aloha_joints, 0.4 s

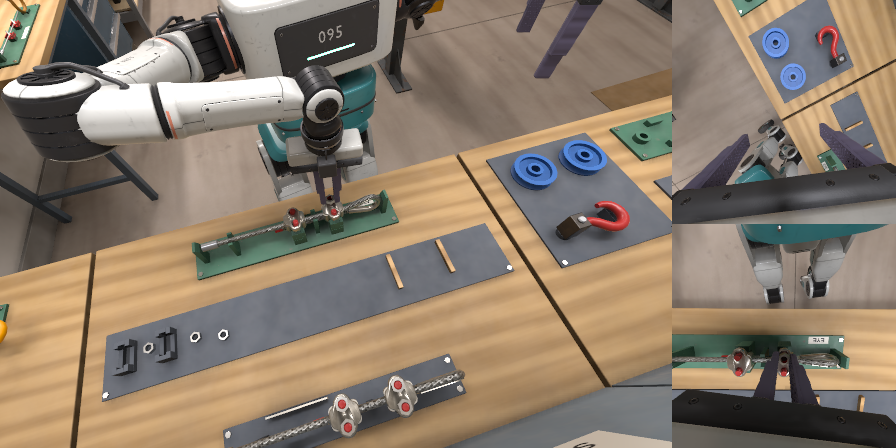R joints 114 32 -105 125 -74 77 -75, 327 -98 95, 0 0 -100, 28 96 0, 19. L joints 144 66 -105 110 -56 115 -70, 326 327 300, 0 0 -100, 88 -47 0, 128. Torso joints 341. Base. Camera 683 -216 646, -46 16 -87, 42 91 -5
[2.520, 1.157, -1.833, 1.921, -0.980, 2.004, -1.215, 1.00, 1.993, 0.561, -1.837, 2.188, -1.294, 1.347, -1.312, 0.14, 0.341, 0.000, 0.000, 0.000]

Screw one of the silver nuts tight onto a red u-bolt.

[2.519, 1.157, -1.833, 1.921, -0.980, 2.004, -1.215, 1.00, 2.079, 0.538, -1.928, 2.185, -1.246, 1.268, -0.445, 0.10, 0.341, 0.000, 0.000, 0.000]
